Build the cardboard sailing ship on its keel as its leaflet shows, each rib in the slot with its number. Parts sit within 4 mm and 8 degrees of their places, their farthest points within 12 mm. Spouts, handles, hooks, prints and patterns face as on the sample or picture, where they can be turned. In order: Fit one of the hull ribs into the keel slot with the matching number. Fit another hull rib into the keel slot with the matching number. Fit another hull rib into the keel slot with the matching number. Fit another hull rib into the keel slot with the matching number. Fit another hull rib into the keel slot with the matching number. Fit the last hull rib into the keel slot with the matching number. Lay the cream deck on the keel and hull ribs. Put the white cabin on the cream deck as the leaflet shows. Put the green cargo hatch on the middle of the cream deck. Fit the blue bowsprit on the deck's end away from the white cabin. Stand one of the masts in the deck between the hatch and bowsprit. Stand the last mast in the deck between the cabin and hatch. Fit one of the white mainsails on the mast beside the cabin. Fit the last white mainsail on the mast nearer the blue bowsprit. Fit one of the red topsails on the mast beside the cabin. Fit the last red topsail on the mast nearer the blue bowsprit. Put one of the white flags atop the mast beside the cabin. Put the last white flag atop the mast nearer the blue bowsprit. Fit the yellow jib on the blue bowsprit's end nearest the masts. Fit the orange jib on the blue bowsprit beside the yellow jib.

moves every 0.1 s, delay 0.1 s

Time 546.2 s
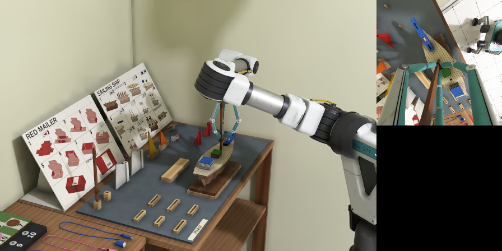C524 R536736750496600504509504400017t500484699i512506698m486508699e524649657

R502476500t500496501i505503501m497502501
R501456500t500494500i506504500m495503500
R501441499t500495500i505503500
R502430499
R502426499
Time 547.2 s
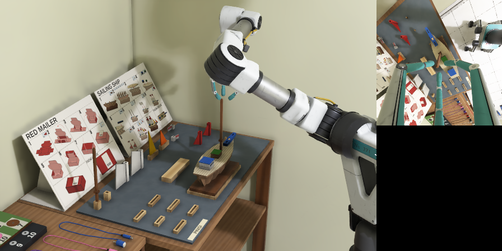C524 R536696749495600504509505400032t500478700i519511699m481511699e531636655

R492491462
R487496445
R483497435
R479498430499499500500
R475499430e517514444
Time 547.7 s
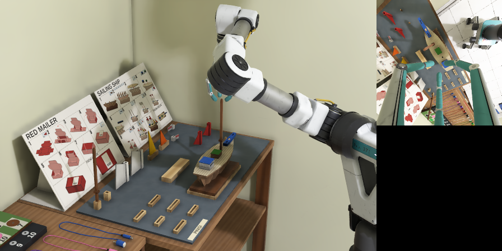C524 R531693732495600505509505400032t500478700i519511699m481511699e533638640

R471500432498500499500e523508447
R467499434e522511452
R463499437499500499500e517517459
R458499440e512521466
R452500444499499499500e514509475
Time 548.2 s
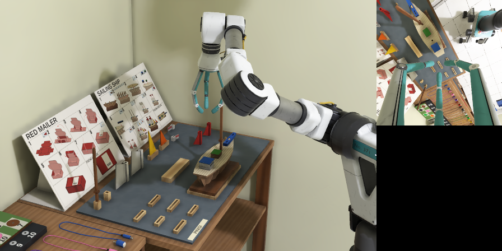C524 R517693705497600504509504400032t500478700i519511699m481511699e541644617

R448499449e510505484
R444499455e507498493
R439499460498500500500e500496503
R435501467e495492512
R433505474e488491521
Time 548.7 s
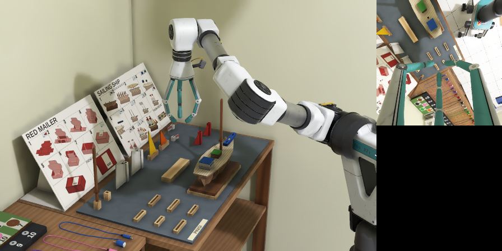C524 R494693686499600503510503401032t500478700i519511699m481511699e546646610

R433514482e480500525
R435525487499500501500
R438535493
R441542497499499501500
R444545502
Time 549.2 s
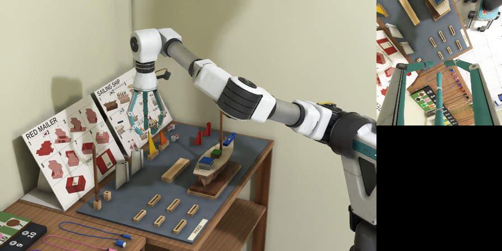C524 R467702679500600502510502400032t500478700i519511699m481511699e538648618

R445546505499500501500
R444545507
R444544509499500500500
R444545511
R447547513
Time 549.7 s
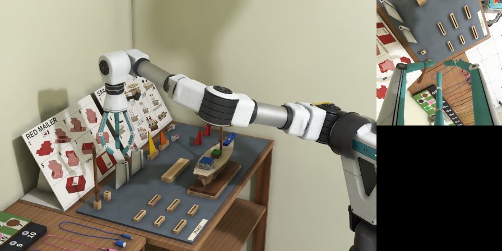C524 R443720682501600501510501401032t500478700i519511699m481511699e526659634

R455551512
R466554510
R480548506
R492537503
R499521500
